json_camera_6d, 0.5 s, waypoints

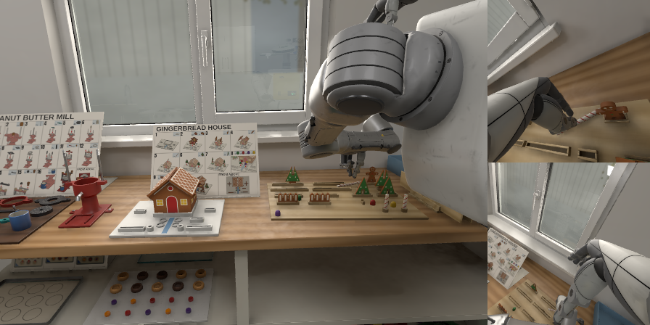R 386 -372 853, -28 88 38, -20 -44 87, 104, tips 9 -10 133, 25 112 135, 7 113 135, -11 113 131. L 440 46 1161, 2 96 27, 43 23 -87, 0, tips 17 -40 135, 17 -61 135, 7 -47 80, -11 -44 71. Base. Camera 1281, -2 -96 -27
{"right": {"position": [0.386, -0.372, 0.853], "rotation": [-0.938, -0.168, -0.304, -0.203, -0.445, 0.872], "gripper": 0.104, "thumb": [0.009, -0.010, 0.133], "index": [0.025, 0.112, 0.135], "middle": [0.007, 0.113, 0.135], "ring": [-0.011, 0.113, 0.131]}, "left": {"position": [0.440, 0.046, 1.161], "rotation": [0.903, -0.136, 0.408, 0.429, 0.233, -0.873], "gripper": 0.000, "thumb": [0.017, -0.040, 0.135], "index": [0.017, -0.061, 0.135], "middle": [0.007, -0.047, 0.080], "ring": [-0.011, -0.044, 0.071]}, "base": [0.000, 0.000, 0.000]}

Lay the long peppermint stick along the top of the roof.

{"right": {"position": [0.386, -0.372, 0.853], "rotation": [-0.938, -0.166, -0.304, -0.204, -0.445, 0.872], "gripper": 0.104, "thumb": [0.009, -0.010, 0.133], "index": [0.025, 0.112, 0.135], "middle": [0.007, 0.113, 0.135], "ring": [-0.011, 0.113, 0.131]}, "left": {"position": [0.440, 0.046, 1.162], "rotation": [0.903, -0.136, 0.408, 0.429, 0.234, -0.872], "gripper": 0.070, "thumb": [0.009, 0.008, 0.134], "index": [0.016, -0.111, 0.135], "middle": [0.007, -0.047, 0.080], "ring": [-0.011, -0.044, 0.070]}, "base": [0.000, 0.000, 0.000]}
